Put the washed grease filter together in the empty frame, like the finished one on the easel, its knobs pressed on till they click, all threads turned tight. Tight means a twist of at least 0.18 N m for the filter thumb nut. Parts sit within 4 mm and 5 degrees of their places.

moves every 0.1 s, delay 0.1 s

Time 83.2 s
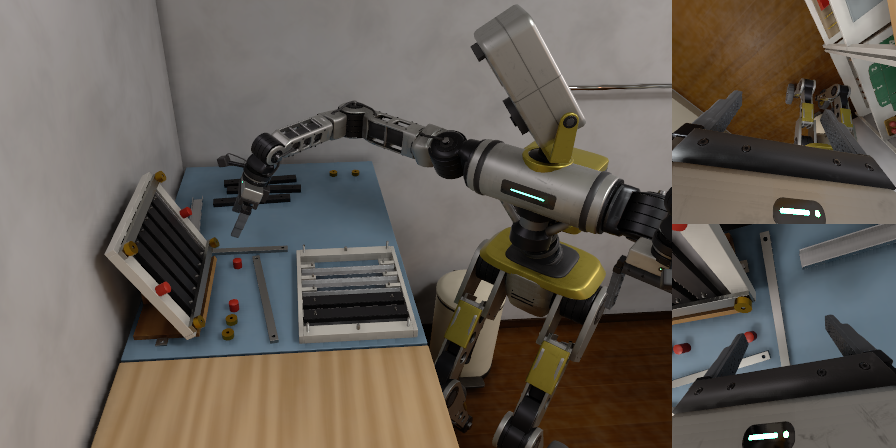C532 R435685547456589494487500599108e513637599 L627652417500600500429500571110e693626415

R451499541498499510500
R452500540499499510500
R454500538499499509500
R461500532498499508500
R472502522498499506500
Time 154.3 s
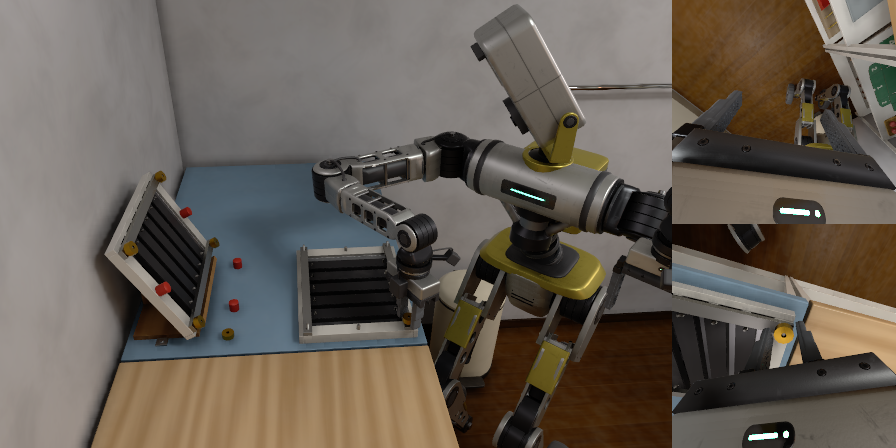C532 R539695466500600500562500421033e499645526 L627652417500600500429500571110e693625415

R500500500500443500500
R500500500500443500500
R500500500500443500500
R500500500500447500500
R500500500500466500500
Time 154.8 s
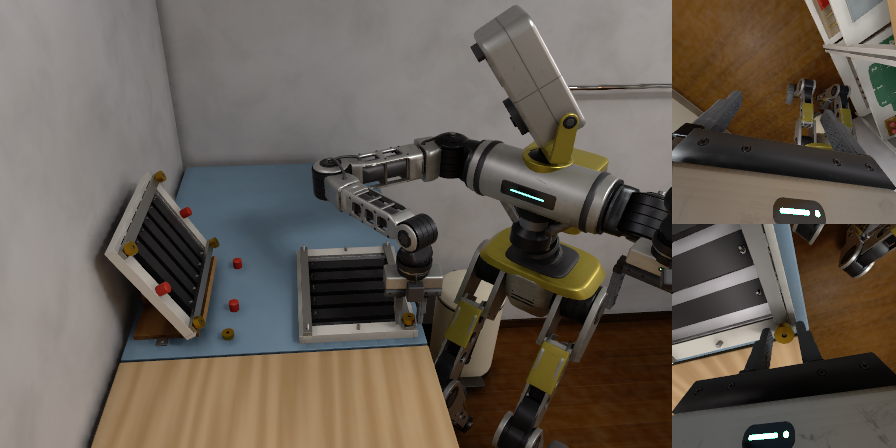C532 R539695466500600500599500514033e499644526 L627652417500600500429500571110e693626415

hold
R500500500500498500500
hold
hold
R500500500500524500485
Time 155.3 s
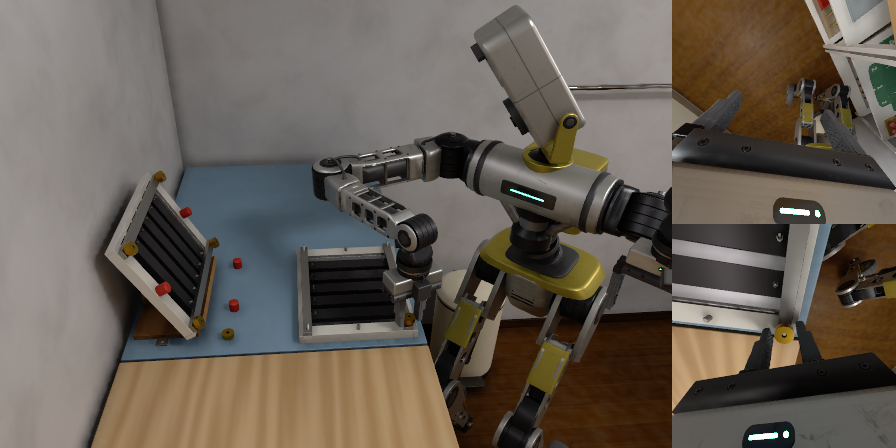C532 R539695466500600500590500543033e499644526 L627652417500600500429500571110e693626415

R500500500500547500500
R500500500500556500500e500499500
R500500500500556500500
R500500500500557500500
R500500500500557500493
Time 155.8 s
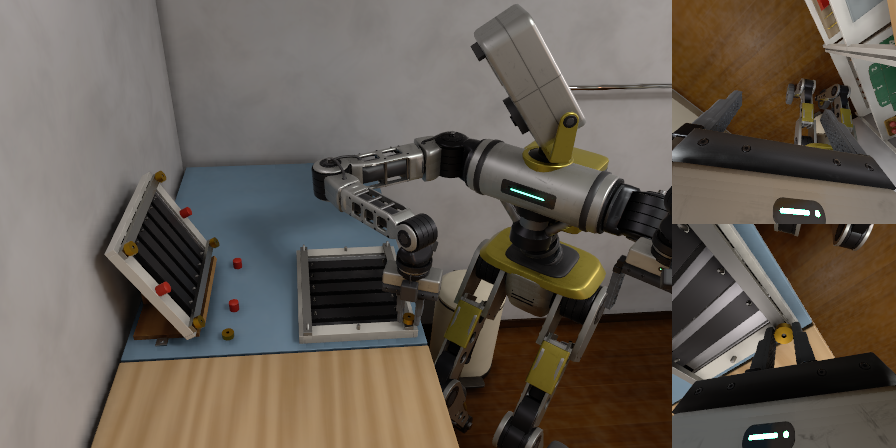C532 R539695466500600500592500461023e499644526 L627652417500600500429500571110e693625415

R500500500500557500504
R500500500500557500500
R500500500500557500500e500499500
R500500500500557500500
R500500500500557500500
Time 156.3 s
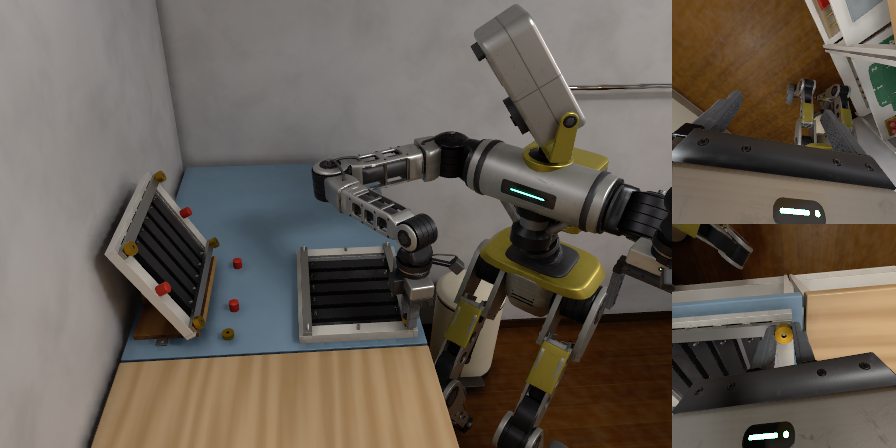C532 R539695466500600500512500401023e499644526 L627652417500600500429500571110e693625415

R500500500500557500500
R500500500500557500500
R500500500500557500500
R500500500500557500500e500500500
R500500500500557500500
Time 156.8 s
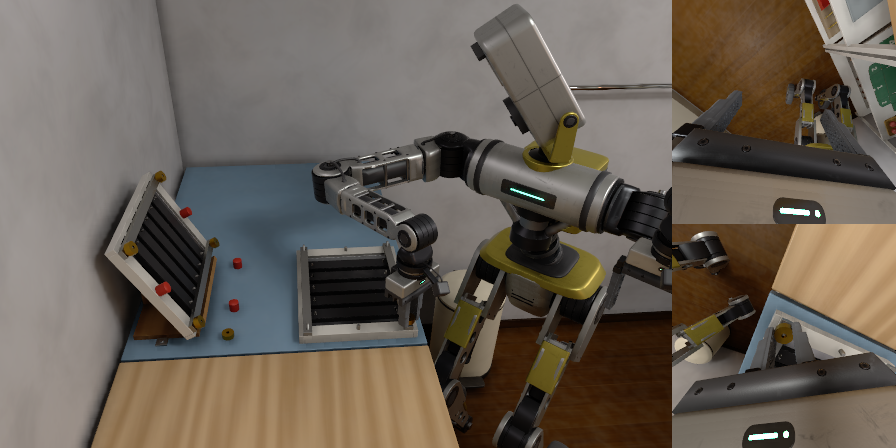C532 R539696466500600500420500440023e499646526 L627652417500600500429500571110e693625415

R500500500500557500500
R500500500500557500500
R500500500500557500500
R500500500500557500500e499499501
R500500500500557500500
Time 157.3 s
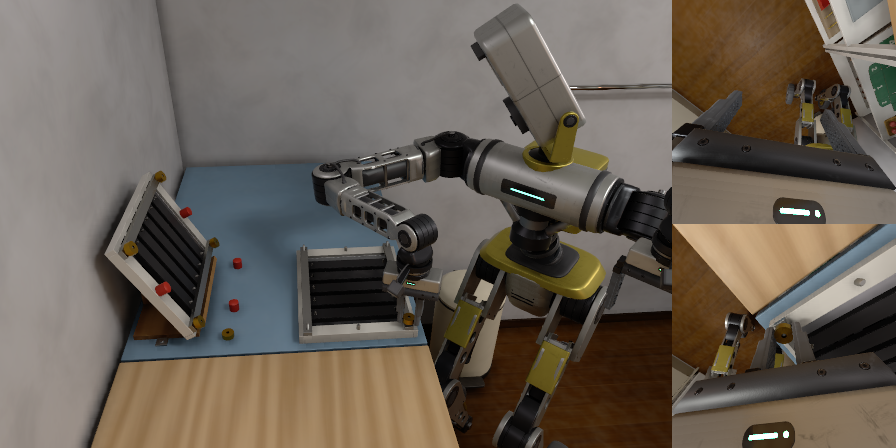C532 R539696466500600500408500539023e499646526 L627652417500600500429500571110e693625415

R500500500500557500500
R500500500500557500500
R500500500500557500500
R500500500500557500500
R500500500500557500500
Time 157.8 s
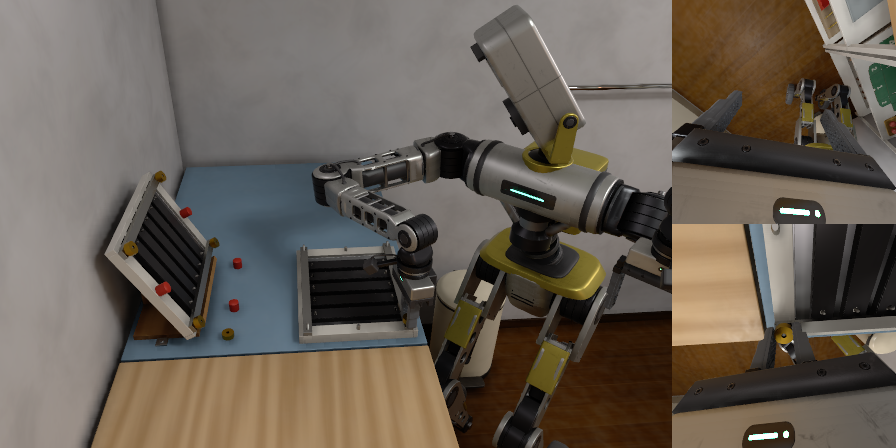C532 R539696466500600500487500599023e499647526 L627652417500600500429500571110e693626415

R500500500500557500500
R500500500500553500500
R500500500500533500500
R500500500500513500500
hold
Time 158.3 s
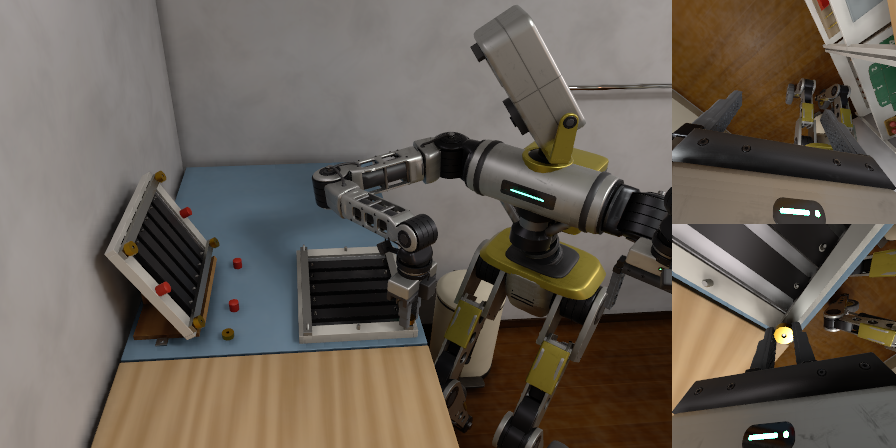C532 R539696466500600500563500578023e499649526 L627652417500600500429500571110e693626415

hold
R500500500500476500510e499495501
R500500500500453500500
R500500500500444500500
R500500500500443500500
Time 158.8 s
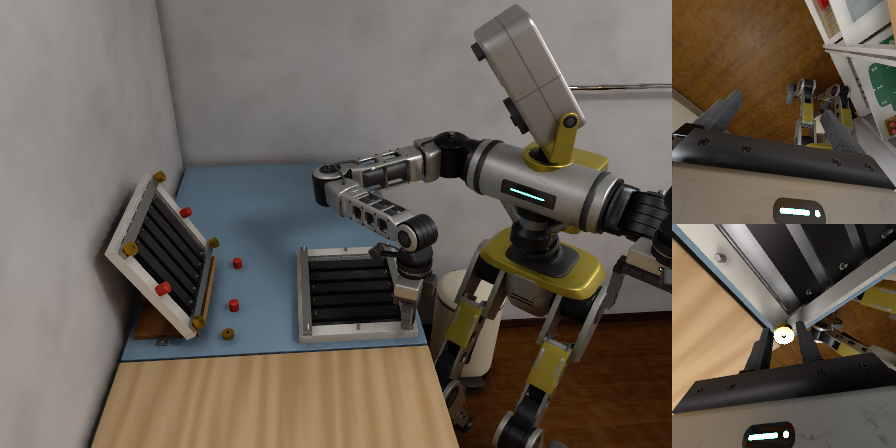C532 R539696466500600500526500597033e499647526 L627652417500600500429500571110e693625415

R500500500500443500500
R500500500500443500500
R500500500500443500500
R500500500500443500500
R500500500500443500500
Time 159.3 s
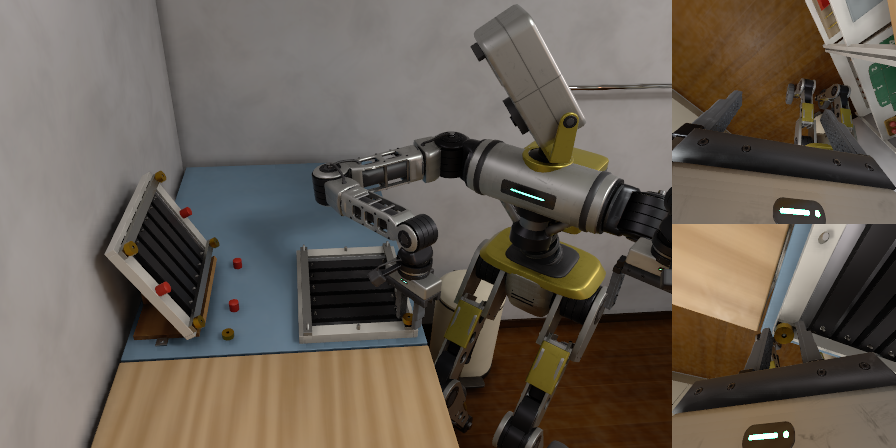C532 R539696466500600500429500571033e499647526 L627652417500600500429500571110e693625415

R500500500500443500500
R500500500500443500500
R500500500500443500500e499495501
R500500500500444500500
R500500500500444500500
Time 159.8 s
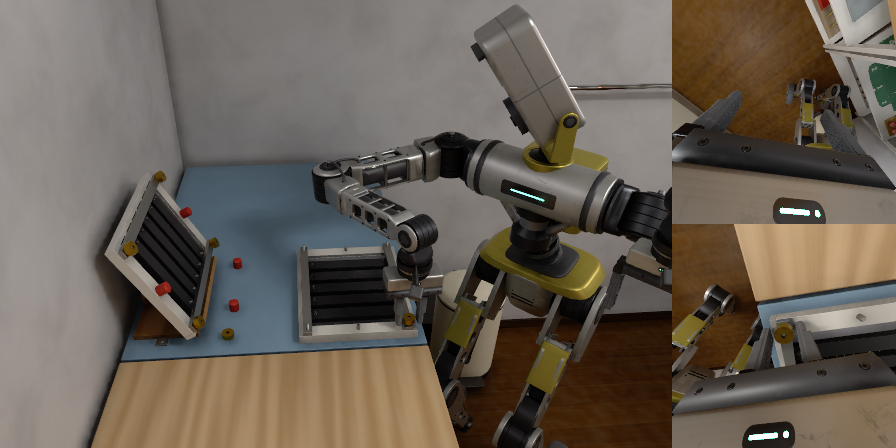C532 R539696466500600500403500475033e499646526 L627652417500600500429500571110e693626415

R500501500500443500500
R500500500500443500500
R500500500500443500500
R500500500501443500500
R500500500501443500500
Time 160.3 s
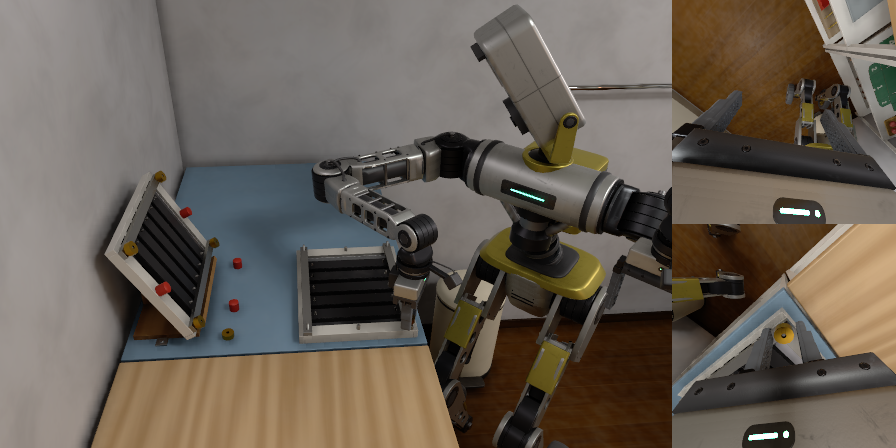C532 R539696466500600500473500404033e499645526 L627652417500600500429500571110e693626415

R500500500500443500500
R500500500500443500500
R500500500500443500500
R500500500500443500500e500497500
R500500500500443500500
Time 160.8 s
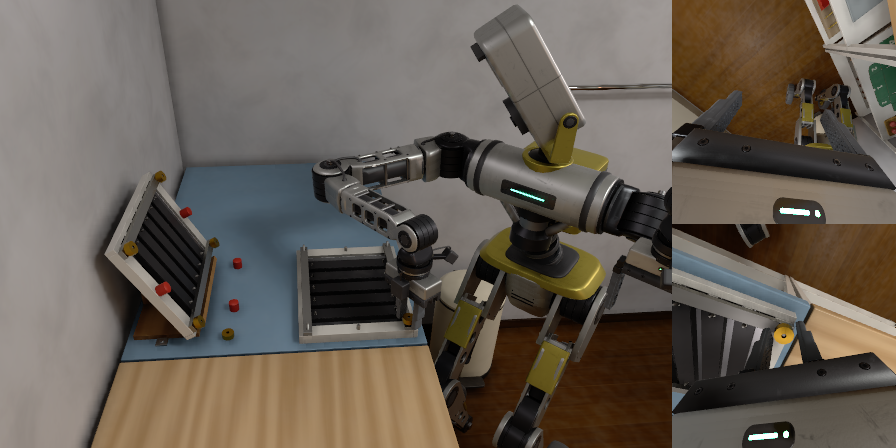C532 R539696466500600500570500428033e499645526 L627652417500600500429500571110e693626415

R500500500500443500500
R500500500500443500500
R500500500500443500500
R500500500500447500500
R500500500500467500500
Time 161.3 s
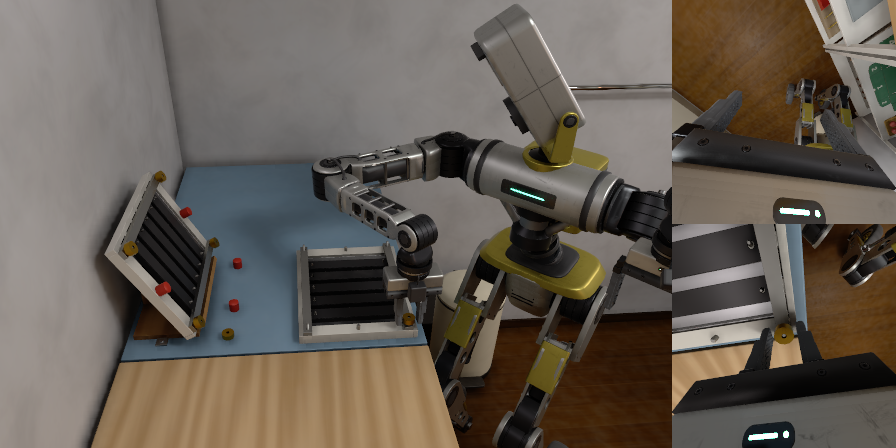C532 R539696466500600500597500524033e499644526 L627652417500600500429500571110e693625415

R500500500500488500500
R500500500500498500500
hold
R500500499500504500485
R500500499500523500500
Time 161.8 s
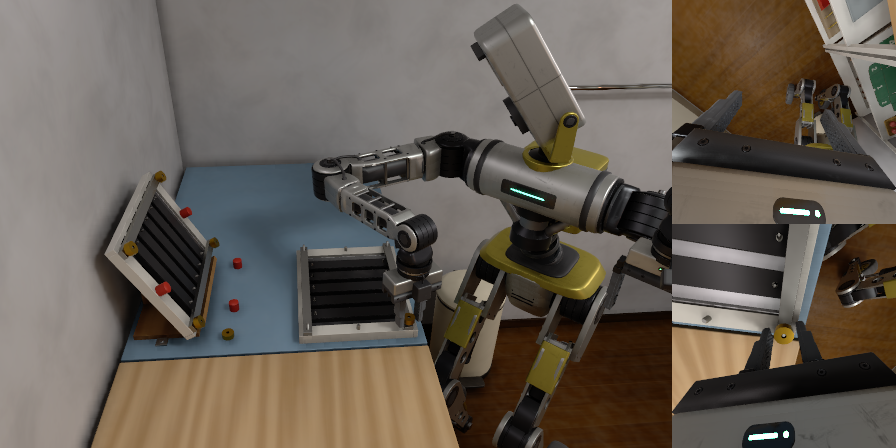C532 R539696466500600500591500542033e499644526 L627652417500600500429500571110e693625415

R500500500500544500500e500499500
R500500500500555500500
R500500500500557500491
R500500500500557500500
R500500500500557500500
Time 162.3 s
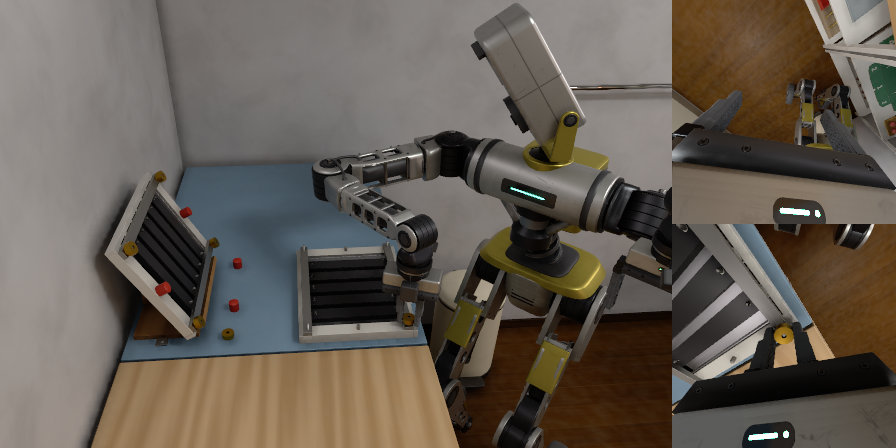C532 R539696466500600500592500461024e499644526 L627652417500600500429500571110e693625415

R500500500500557500500e499498501
R500500500500557500500
R500500500500557500500
R500500500500557500500
R500500500500557500500
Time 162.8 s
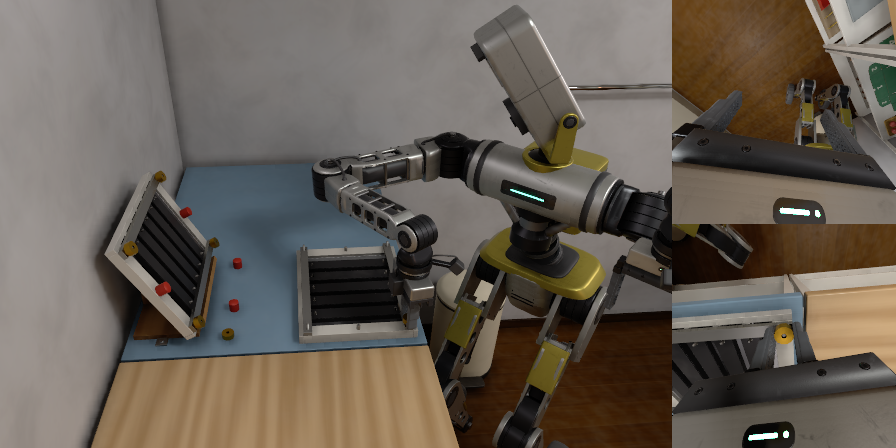C532 R539696466500600500512500401024e499644526 L627652417500600500429500571110e693626415

R500500500500557500500
R500500500500557500500
R500500500500557500500
R500500500500557500500
R500500500500557500500e500499500
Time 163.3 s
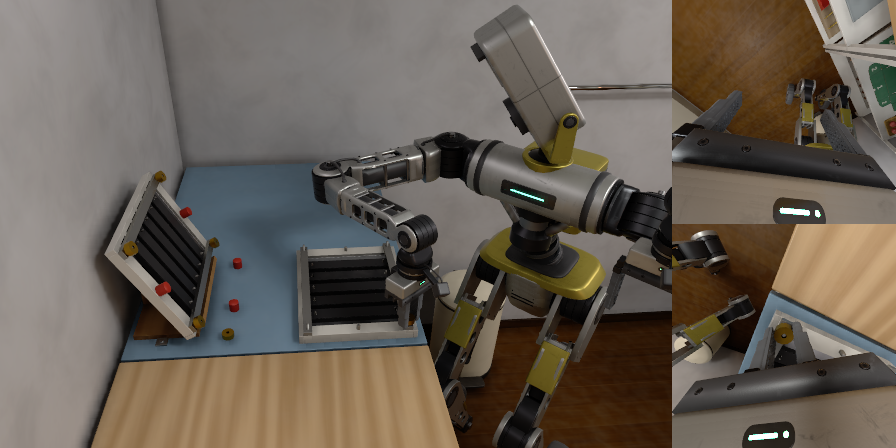C532 R539696466500600500420500440024e499646526 L627652417500600500429500571110e693626415

R500500500500557500500
R500500500500557500500
R500500500500557500500
R500500500500556500500
R500500500500556500500
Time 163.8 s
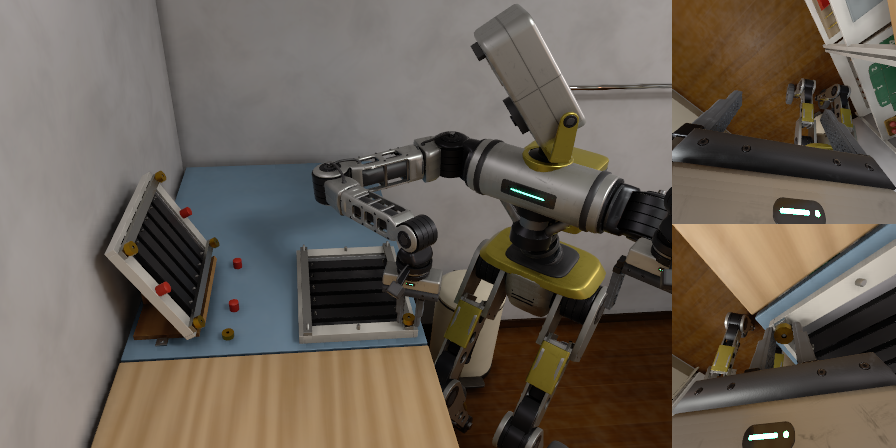C532 R539696466500600500408500538024e499646526 L627652417500600500429500571110e693625415

R500500500500557500500
R500500500500557500500e500499500
R500500500500557500500
R500500500500557500500
R500500500500557500500
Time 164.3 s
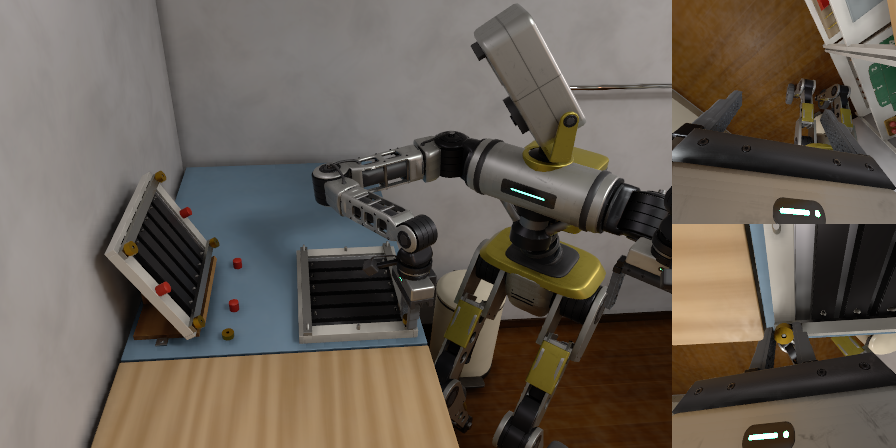C532 R539696466500600500486500599024e499647526 L627652417500600500429500571110e693625415

R500500500500557500500
R500500500500553500500
R500500500500534500500
R500500500500513500500
hold
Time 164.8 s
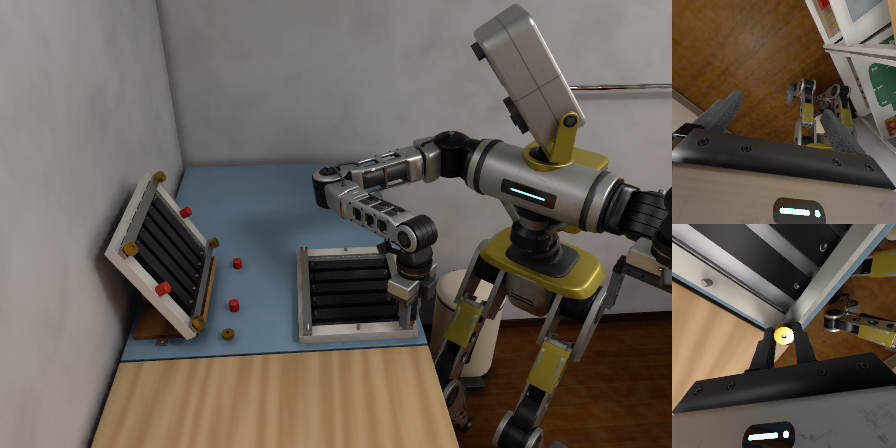C532 R539696466500600500563500578024e499649526 L627652417500600500429500571110e693625415

hold
R500500500500478500510
R500500500500456500508
R500500500500447500500
R500500500500447500500
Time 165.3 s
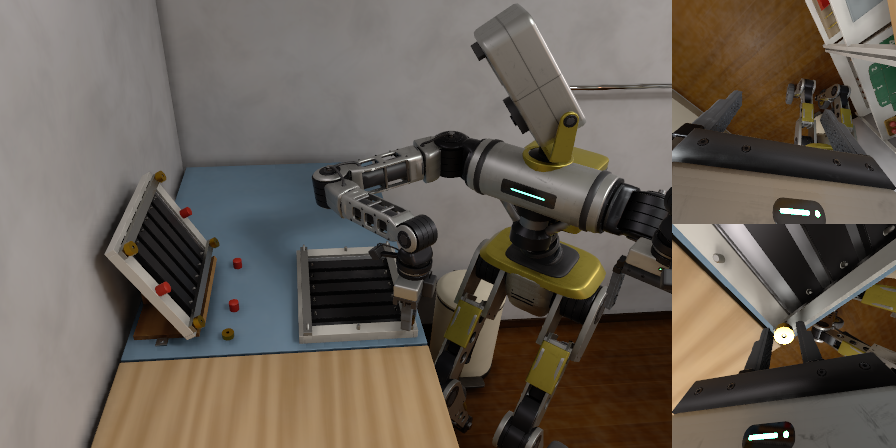C532 R539696466500600500528500596032e499648526 L627652417500600500429500571110e693625415

R500500500500447500500
R500500500500447500500e499493500
R500500500500447500500
R499500500500446500500
R500500500500446500500
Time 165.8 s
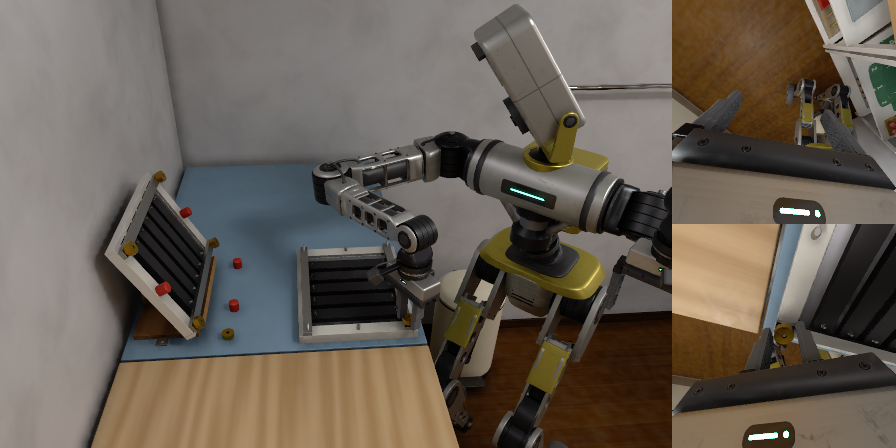C532 R539696466500600500436500577032e499646526 L627652417500600500429500571110e693625415

R500500500500447500500
R500500500500447500500
R500500500500447500500
R500500500500446500500
R500500500500446500500
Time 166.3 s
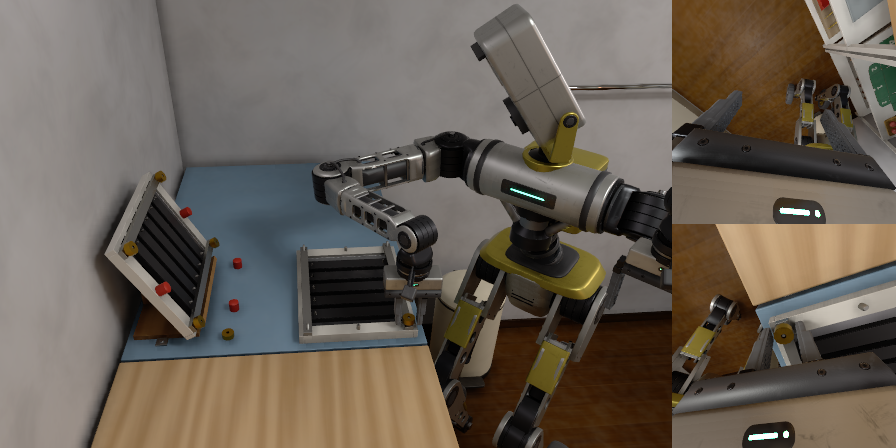C532 R539696466500600500401500490032e499646526 L627652417500600500429500571110e693625415

R500500500500447499500
R500500500500447499500
R500500500500447500500
R500500500500450500500
R500500500500468500500
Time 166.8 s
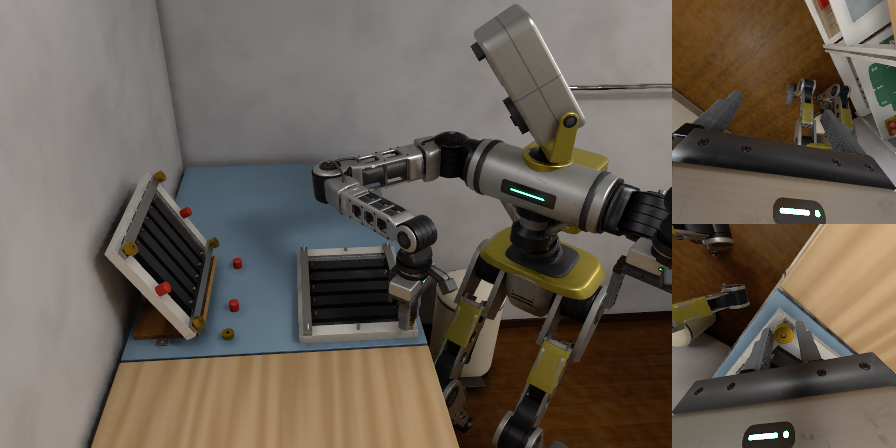C532 R539696466500600500453500412032e499645526 L627652417500600500429500571110e693625415

R500500500500488500500
hold
hold
R500500500500522500486
R500500500500543500500e500499500
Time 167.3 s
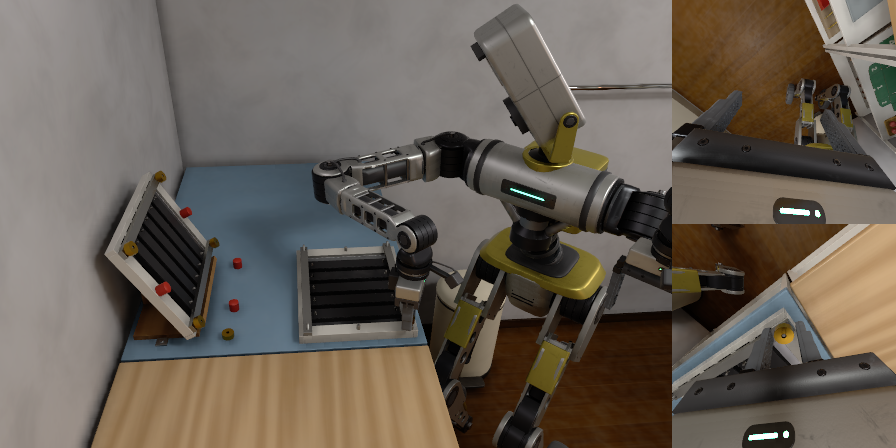C532 R539696466500600500468500405032e499645526 L627652417500600500429500571110e693625415

R500500500500552500500
R500500500500553500500
R500500500500553500500
R500500500500553500500
R500500500500553500490
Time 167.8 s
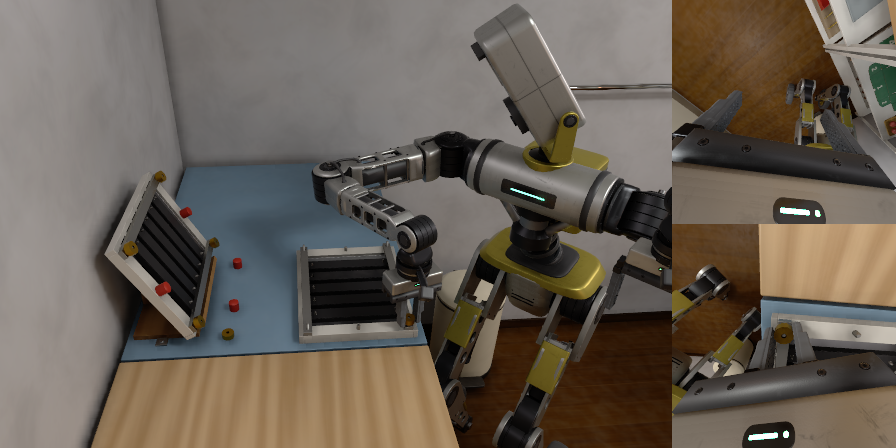C532 R539696466500600500404500471025e499646526 L627652417500600500429500571110e693625415

R500500500500553500500e501499498
R500500500500553500500
R500500500500553500500
R500500500500553500500
R500500500500553500500
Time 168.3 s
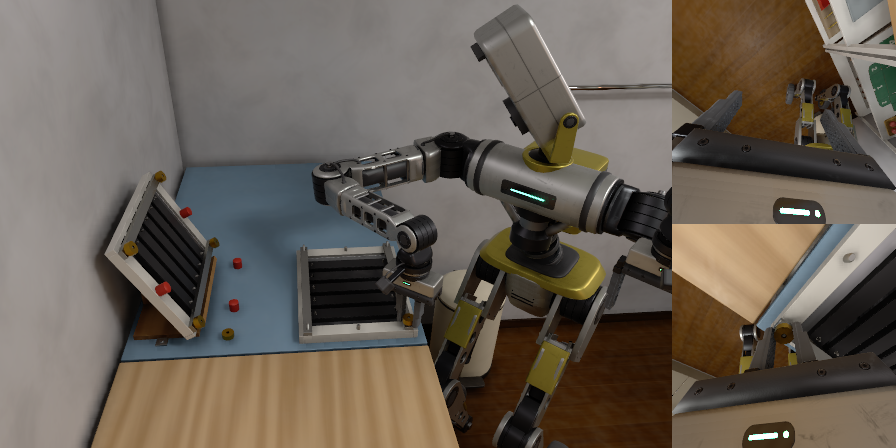C532 R539696466500600500422500563025e499646526 L627652417500600500429500571110e693626415

R500500500500549500500
R500500500500544500500
R500500500500541500500
R500500500500539500500
R500500500500526500500
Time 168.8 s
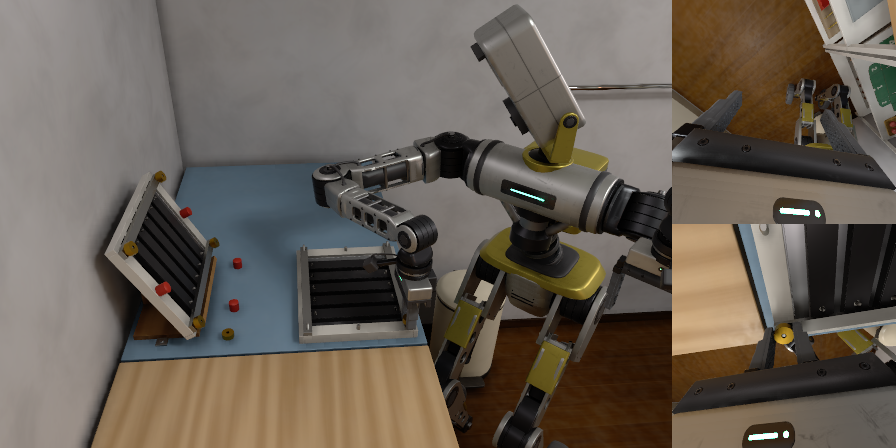C532 R539696466500600500493500600025e499648526 L627652417500600500429500571110e693626415

hold
R500500500500501500504
hold
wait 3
R500500500500510500500e499496501
R500500500500518500500
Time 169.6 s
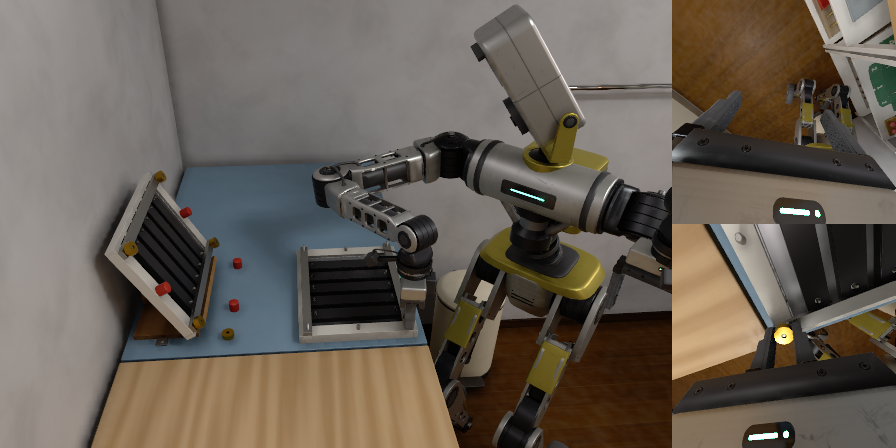C532 R539696466500600500511500599023e499648526 L627652417500600500429500571110e693626415

R499500500500515500500
hold
hold
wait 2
R500500500500501500510
hold
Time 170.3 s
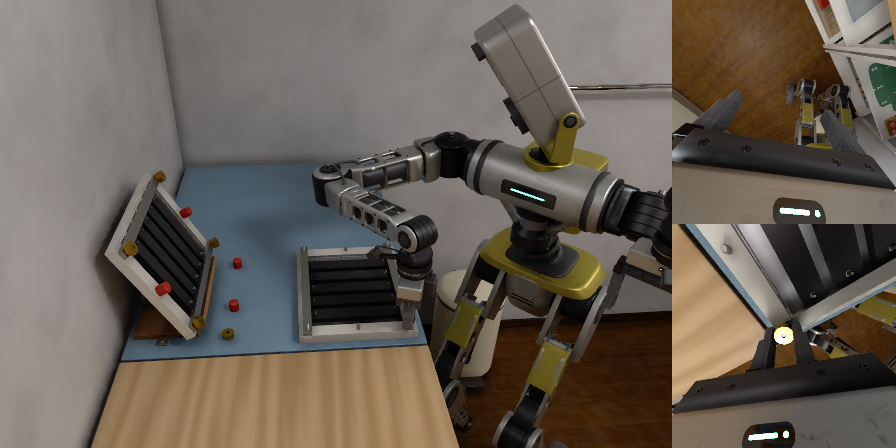C532 R539696466500600500526500597023e499647526 L627652417500600500429500571110e693625415

hold
R500500500500501500500
R499495500
R497486500500499500500
R486478499500494501500
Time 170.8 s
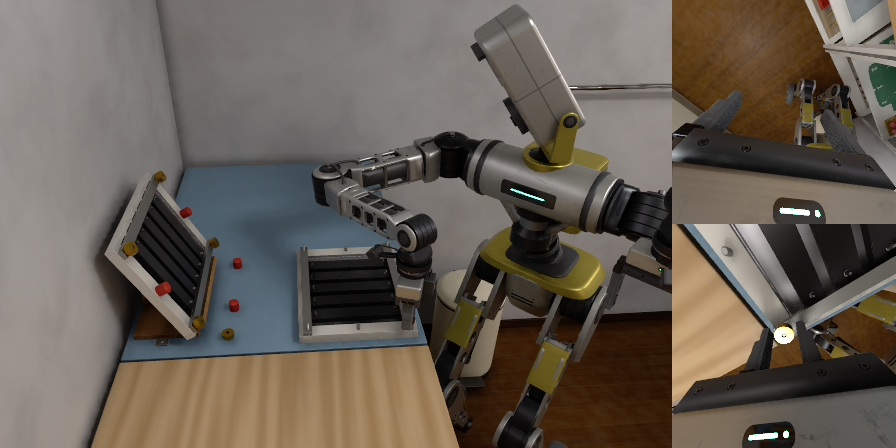C532 R539695466500600500527500596033e499647526 L627652417500600500429500571110e693625415

R469476499501486503500
R452481499501479504503
R443490498500474505500
R438497498500472506500
R437500498499472506500
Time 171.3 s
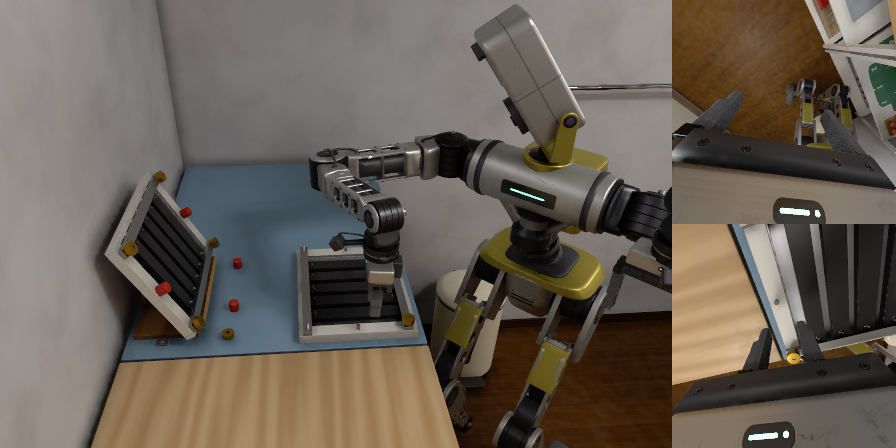C532 R517686466494600499493500600036e497642532 L627652417500600500429500571110e693625415

R437500497498472506500
R437500497498471506500
R437500496498471506500
R438500496497471505500
R438500496496471505500
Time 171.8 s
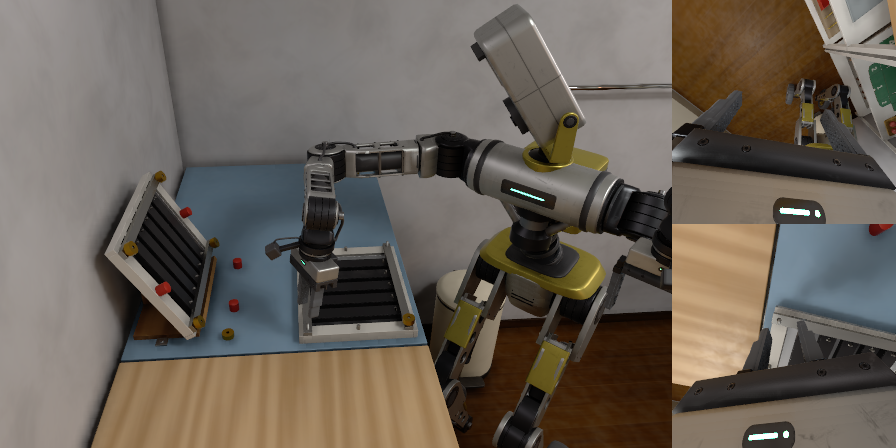C532 R484686464487599491445500583036e495641540 L627652417500600500429500571110e693625415

R438500496495471505500
R440500496495472504500
R443500495495473504500
R452501495495477503500
R465501496496483502500
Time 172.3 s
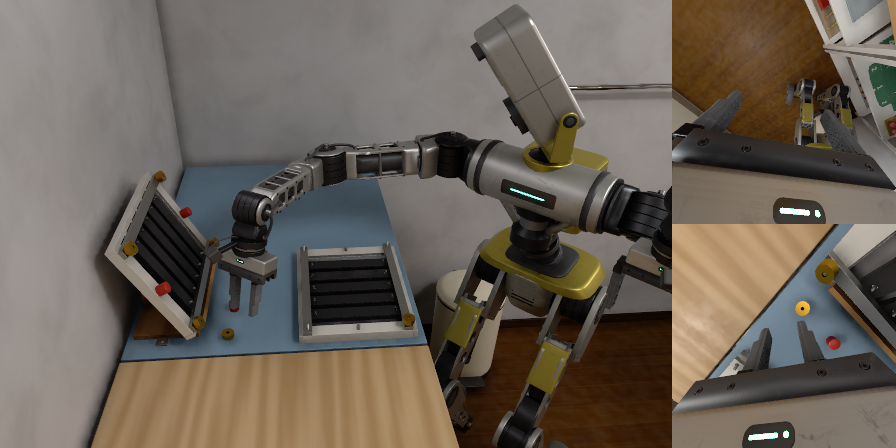C532 R452686463488596476411500546036e496641538 L627652417500600500429500571110e693625415

R480500497498490502500
R492499498
hold
R500500499
hold
R501505499
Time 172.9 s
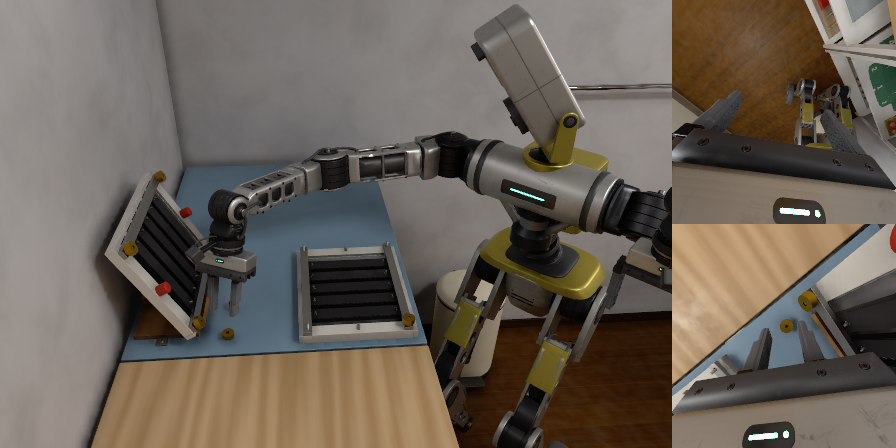C532 R444686462490596473406500535036e497641532 L627652417500600500429500571110e693625415

R501513499
R500523500
R500533500
R500534500
R500528500
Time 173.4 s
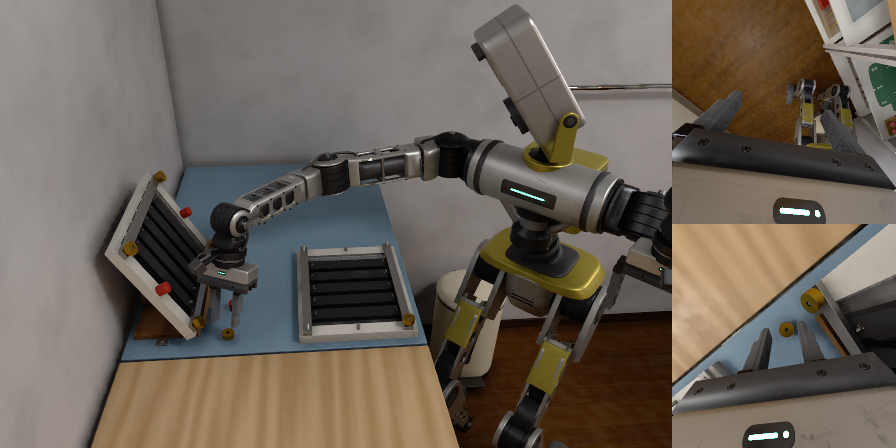C532 R445695462490596473406500535036e497645532 L627652417500600500429500571110e693625415

R500517500
R500507500
hold
hold
R500500500499499500464
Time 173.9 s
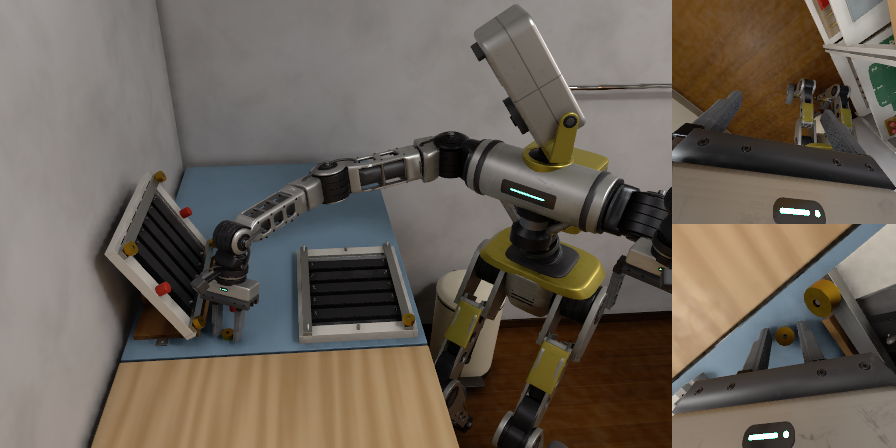C532 R445703462490596473406500535036e498648531 L627652417500600500429500571110e693625415

hold
R500500500500500500500
hold
hold
hold
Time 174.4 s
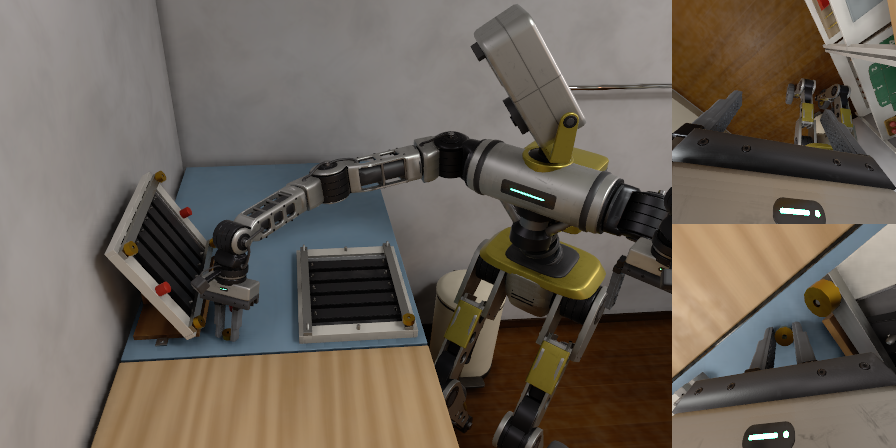C532 R445703462490595472406500535024e498649532 L627652417500600500429500571110e693625415

R500490500
R501479500500499500500
R508464500500495500500
R518457499500489500500
R535465499500478500500
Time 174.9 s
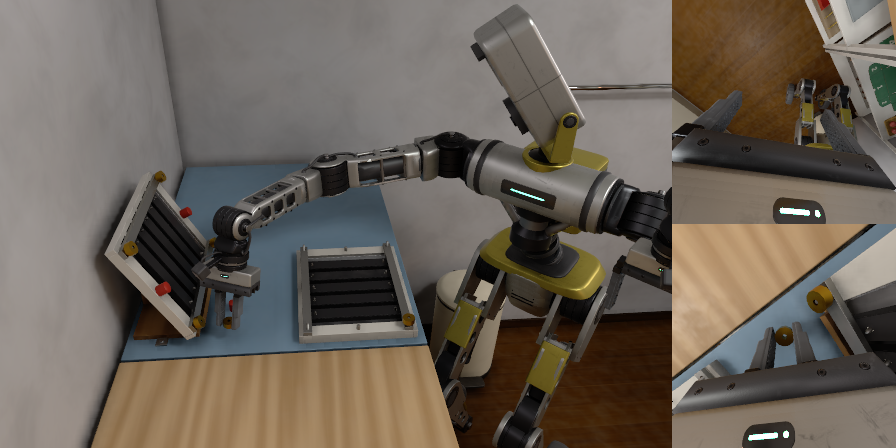C532 R447692462491595472405500530024e497645533 L627652417500600500429500571110e693625415

R551481499500467500500
R559493499500462499500
R560498499501462499500
R558503499501463499500
R553508500500466499500
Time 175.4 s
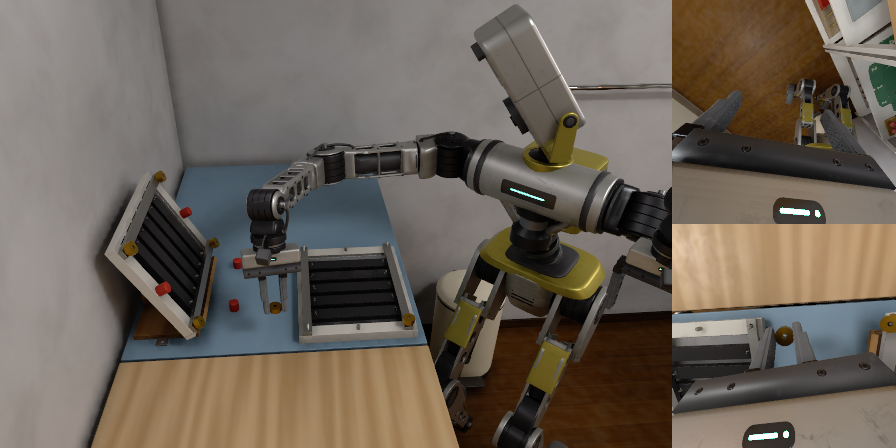C532 R474684461508596472405499470024e495643543 L627652417500600500429500571110e693625415

R537514501500476499500
R519517500500488499500e500503501
R507513500500496500500e500501502
R502504500500499500500
R500500500
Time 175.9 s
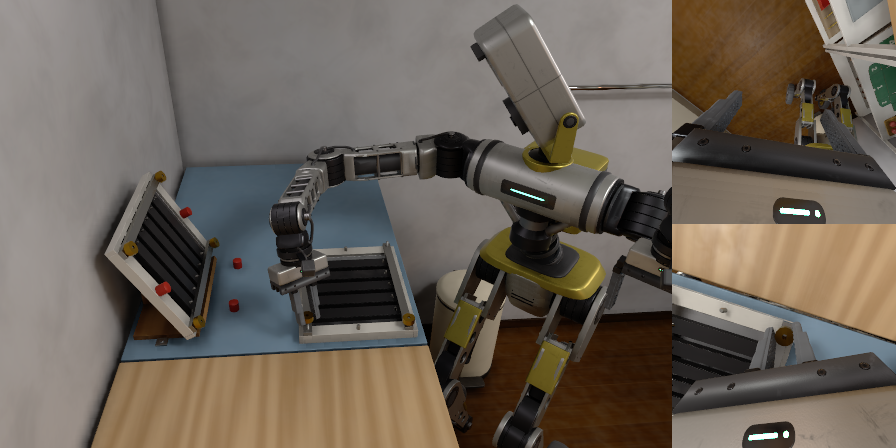C532 R488690461516596475418500443024e495645544 L627652417500600500429500571110e693625415

hold
hold
R500502500
R500504499
R501505499
R501505499
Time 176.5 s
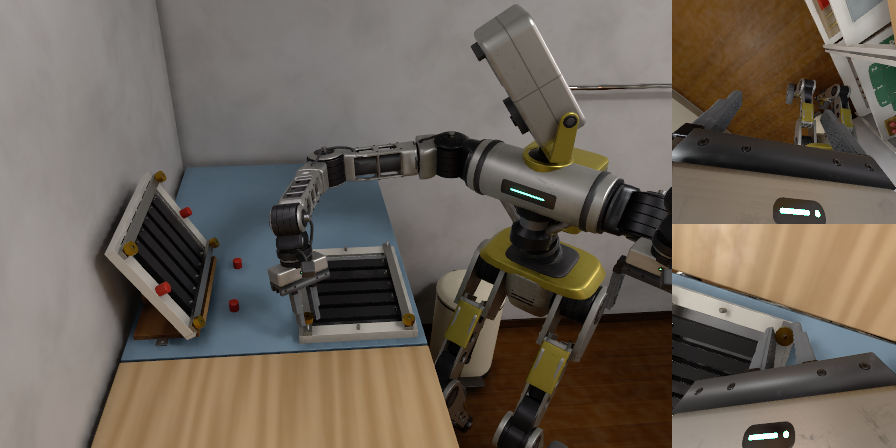C532 R488691461517596476418500443024e495646544 L627652417500600500429500571110e693625415

R500505500
R500506500
R500507500
R500505500
R500504500
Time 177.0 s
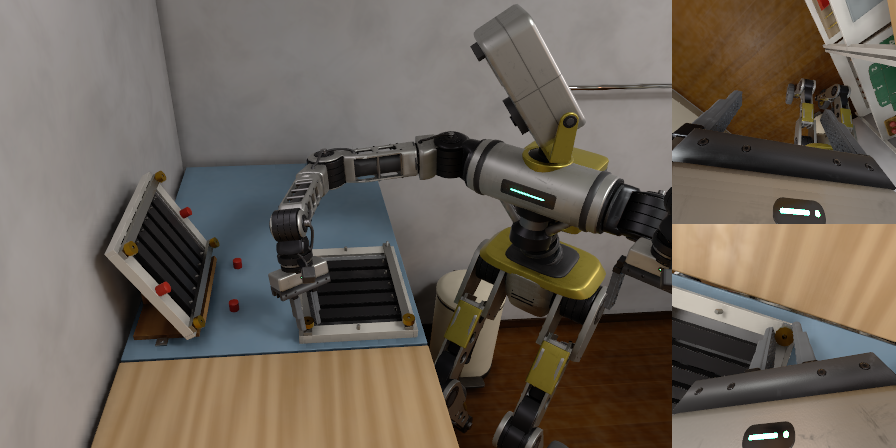C532 R488694461517596476417500444024e495647544 L627652417500600500429500571110e693625415

R500504500
hold
R500500500
hold
hold
hold
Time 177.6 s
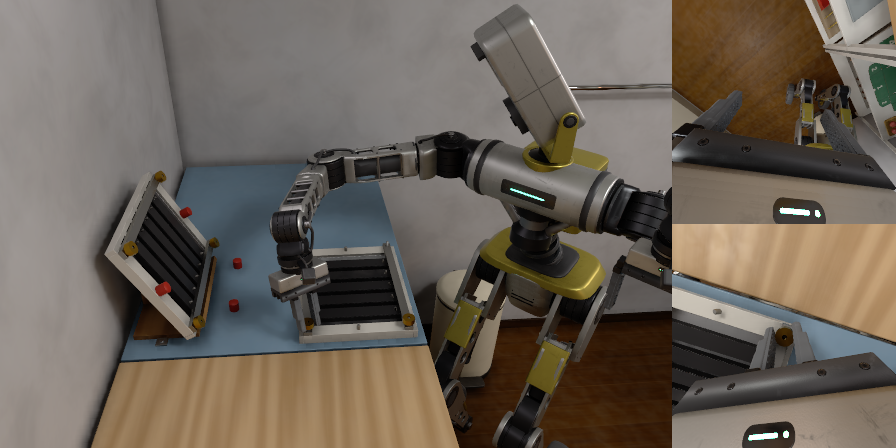C532 R488694461517596476417500444024e495647544 L627652417500600500429500571110e693625415

hold
hold
R500500500500500500510
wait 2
R499500501503500502500
R498500502507500505500
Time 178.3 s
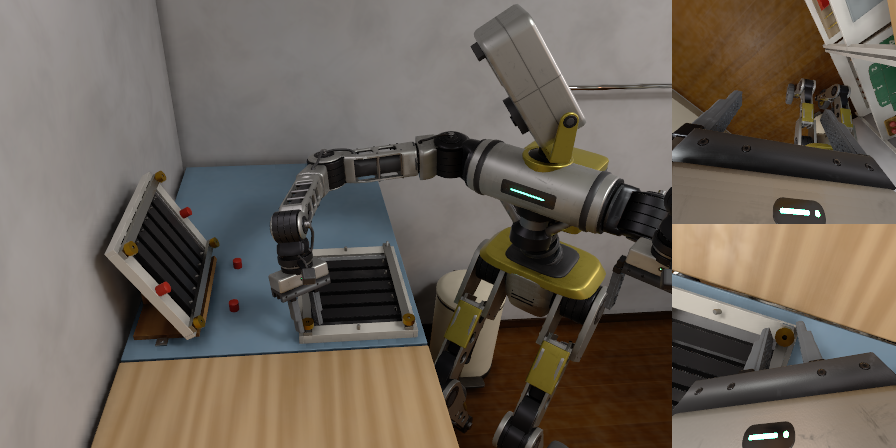C532 R488694461517596476417500444034e495647544 L627652417500600500429500571110e693625415

R498500502510500507500
R499501502511500508500
R499501502511500508500
R499502502511500508500
R499501501508500506500
